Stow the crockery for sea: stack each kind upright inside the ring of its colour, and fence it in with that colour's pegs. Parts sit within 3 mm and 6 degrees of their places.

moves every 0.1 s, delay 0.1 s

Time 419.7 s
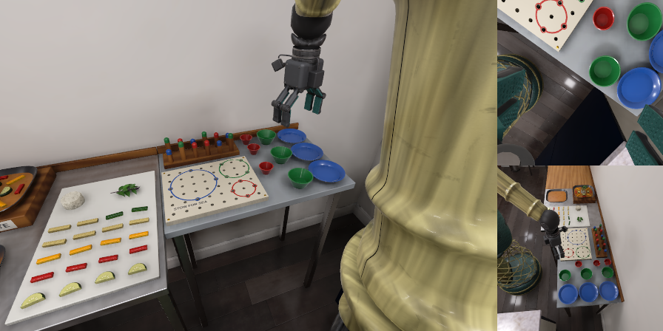C538 R534571397499600501578500562112e523454292 E461537

hold
B501500496
B503500485
R500500500 B505500470
R502500500 B507500456
B509500445
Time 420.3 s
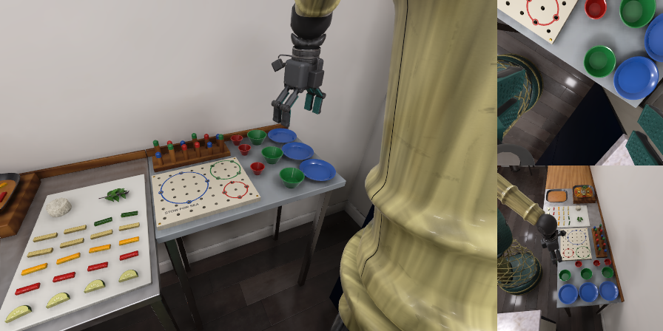C538 R534571397500600501578500562112e523454292 E461537

B511499436
R500500499 B512499429
R501500499 B512499427
B512499428
B512499432
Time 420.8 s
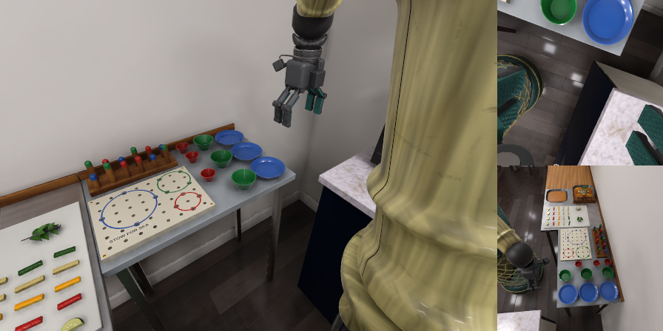C538 R535571397499600501578500562112e522454292 E461537

B511499439
B509499449
R499499500 B506500461
B504500475
R498499499 B502500489
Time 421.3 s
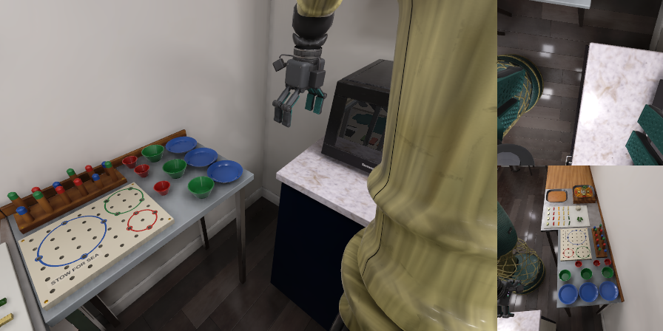C538 R535571397499600501578500562112e523454292 E461537

R497500500
hold
hold
hold
E509500
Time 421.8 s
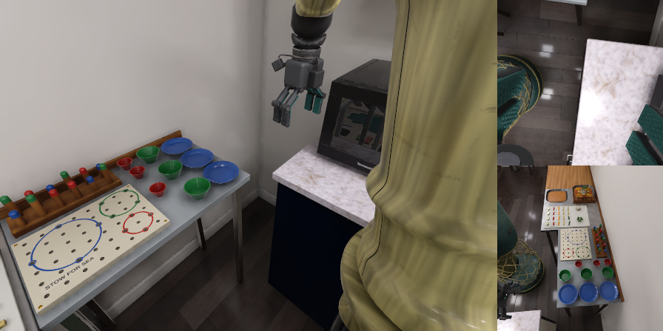C538 R534571397499600501578500562112e524454292 E461537

E533502
E566504
E594505
E608506
E602505
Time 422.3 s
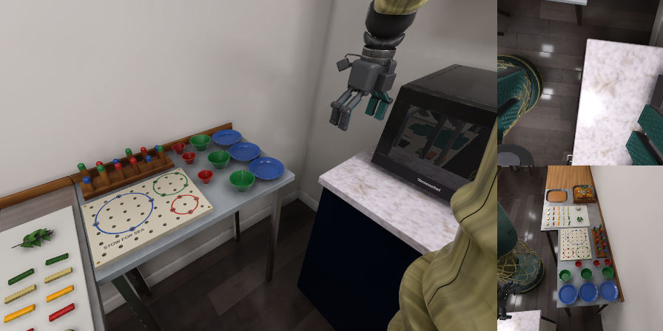C538 R580570381499600501592500538112e540454283 E477538

E576504
hold
hold
hold
hold
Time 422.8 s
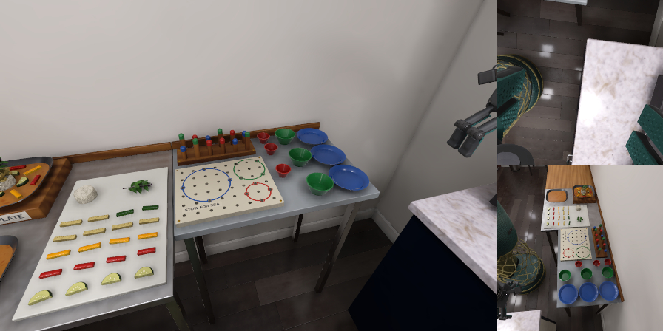C539 R624570348500600501600500507112e555453268 E496539

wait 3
R499500500
R498502501499500500500
R496506502498499501500e505501504
R493511504497498501500e510501505
R491515505495498501500e512502508
R487519506494498501500e514504512
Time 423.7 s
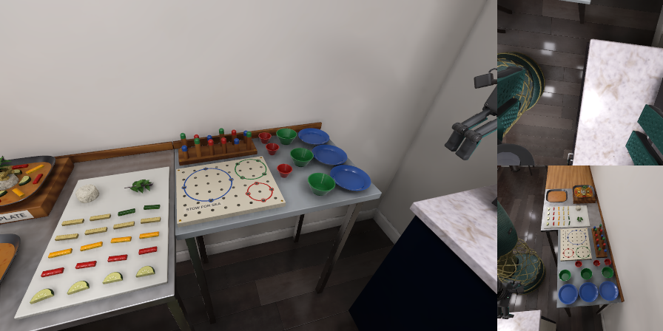C539 R623573349499600498600501508112e558454270 E496539

R484522507493497502500e517505514
R482525507492496502500e521506517
R481528507491496501500e524507519
R478530508491496501500e527509520
R475530509491495501500e529511521
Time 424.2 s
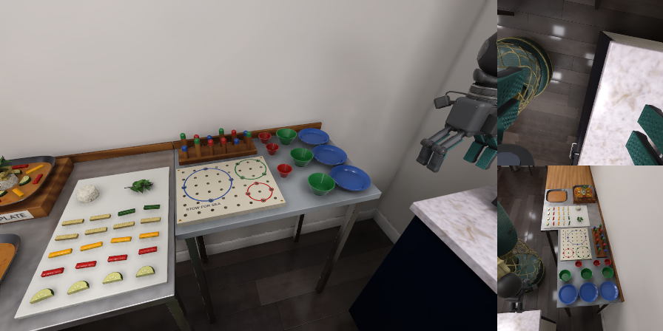C539 R614585353497599484599505513112e567457278 E496539

R474530509491494501500e532513522
R473531508492494501500e534515523
R472531508493494501500e535518523
R470529509493494500500e536520523
R470526510495493500500e538522523
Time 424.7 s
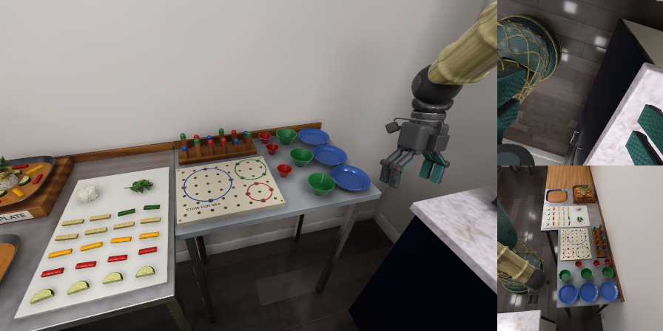C539 R600602357499595468597509523112e584465291 E496539

R470524511497493500500e539524521
R470522511498494500500e539526520
R470520512500495499500e539528519
R471516514502496499500e539529517
R473512515503497500500e538530514
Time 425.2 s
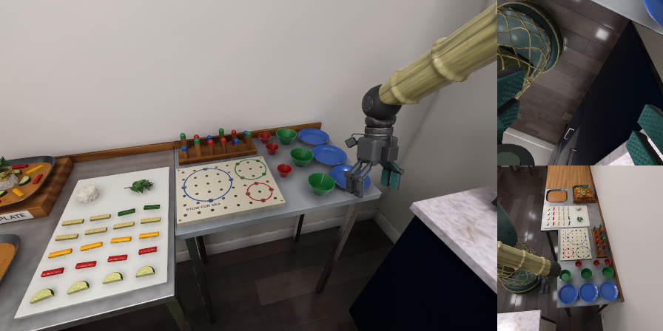C539 R584615363505592462594509533112e603478303 E496539

R475508516505497501500e537531512
R477506517506498501500e537531510
R479503517507500501500e535531508
R482500518508501501500e533531506
R485496519509502501500e531530504
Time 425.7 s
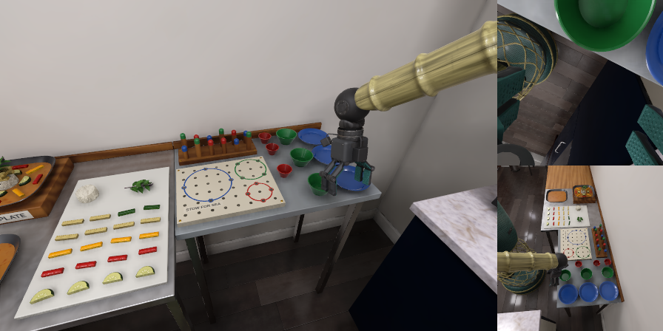C539 R572620372507595469592506538112e622494310 E496539

R487494519509503501500e529529502
R490493518509504502500e527528501
R492491517509504502500e525525499
R495490516509504502500e522523498
R497490515508505502500e519521498
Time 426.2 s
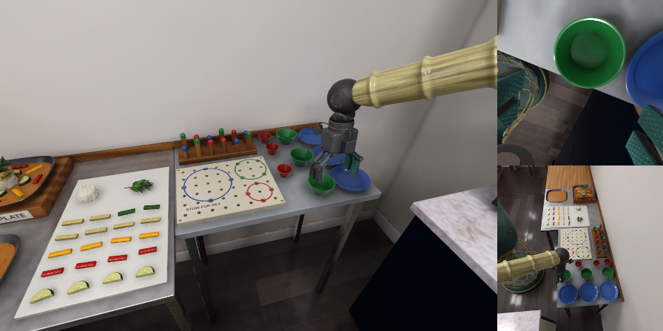C539 R564616382504599485594501533112e636509311 E496539

R498491513507505502500e516519498
R499492512506504501500e514516498
R500493509505503501500e511513498
R500494507504503501500e508509498
R500495504503502501500e506506498
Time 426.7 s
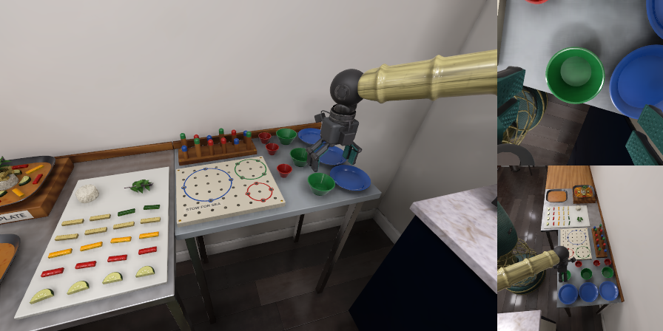C539 R564612389501600497597500526112e644518310 E496539

R500497502e503504499
hold
hold
R499500500
hold
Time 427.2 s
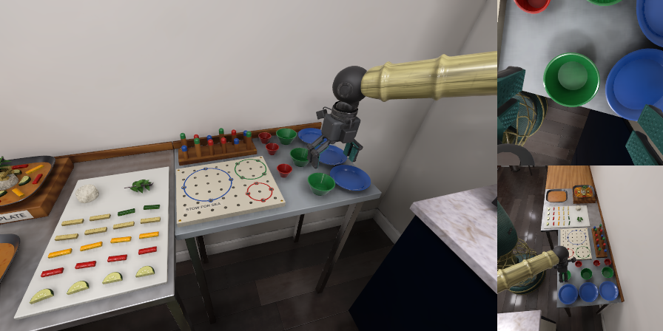C539 R564610391500600500597500524112e646520309 E496539

R499499500
R498495499
R497495499
R494505499
R492518499
R493530499e496508511
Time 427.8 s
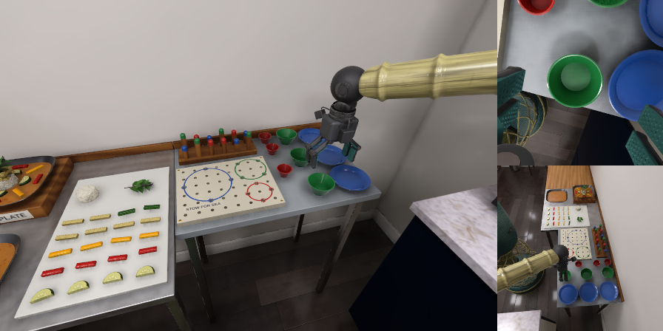C539 R563610391500600500597500524112e645519310 E496539

R495534499500500500492e498511512
R498527499e499509509
R499517499e499505505
R499507499e500503502
hold
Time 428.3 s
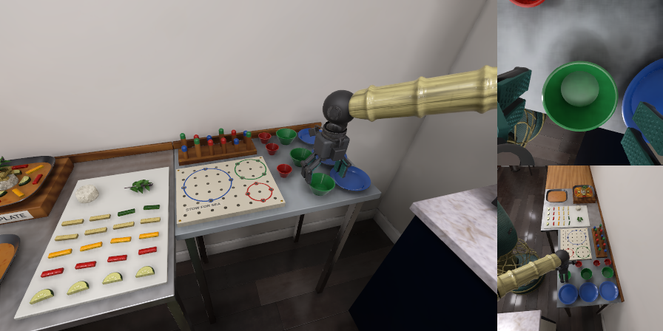C539 R561625390500600500597500524104e643523315 E496539

hold
hold
R500505500
R500511499
R500515499
R500513500
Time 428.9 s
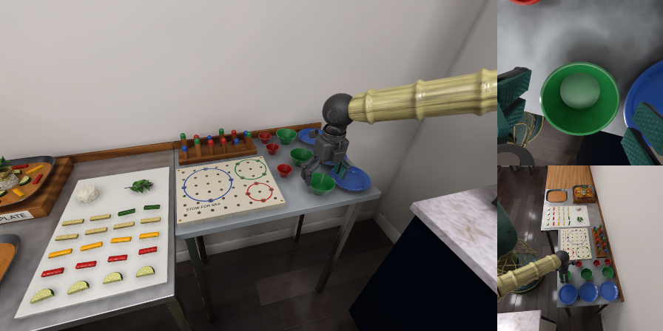C539 R561627390500600500597500524104e643524316 E496539

R500508500
hold
R499500499
R499499499501500500477
hold
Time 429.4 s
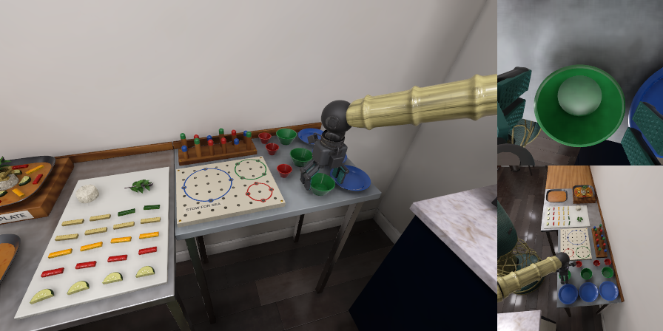C539 R561631390500600500597500524104e643525317 E496539

R500500500
hold
hold
R500500500499500500494
hold
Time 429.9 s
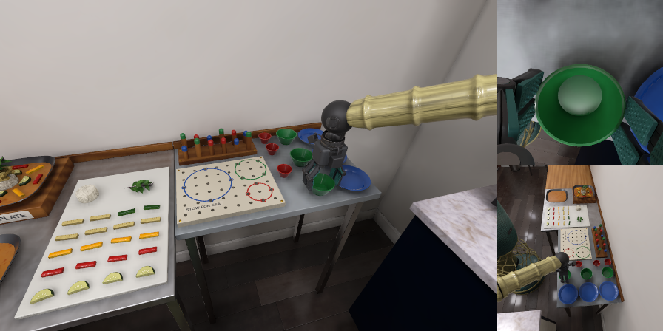C539 R561631390500600501597500524085e643525317 E496539

hold
R498494500e501500499
R495487502e499497499
R485480506e490491504
R473475511e479486512
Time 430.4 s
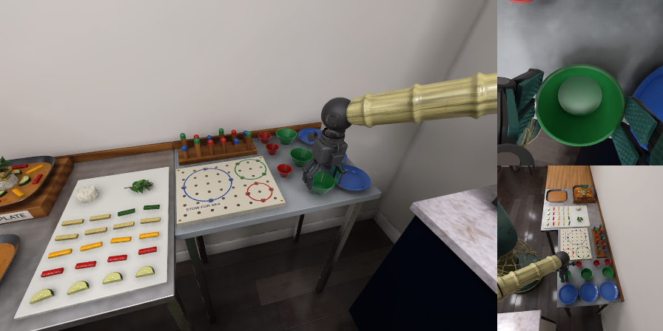C539 R560628390500600500597500524085e643524317 E496539

R462477516e470485520
R455484518e464488525
R453491519e461491527
R453493520e460494526
R452495520e460497526
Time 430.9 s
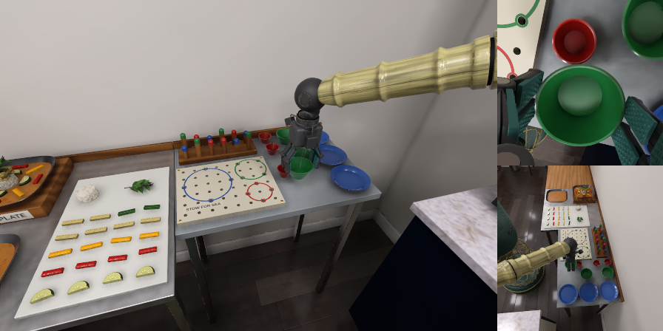C539 R541619399500600499597500524085e626518328 E496539

R452496520e459499525
R452499520e458500524
R453502520e458503523
R456506518e461507522
R462510516e466509519
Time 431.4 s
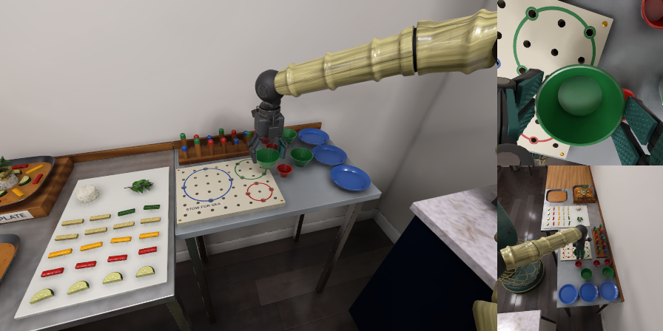C539 R515618410500600499597500524085e603518342 E496539

R476512510
R489511505
R497507501
hold
hold
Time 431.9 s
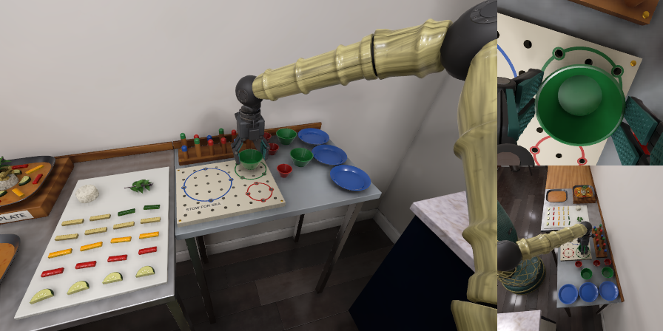C539 R503623415500600500597500524085e592521348 E496539

hold
hold
hold
R501499500
hold
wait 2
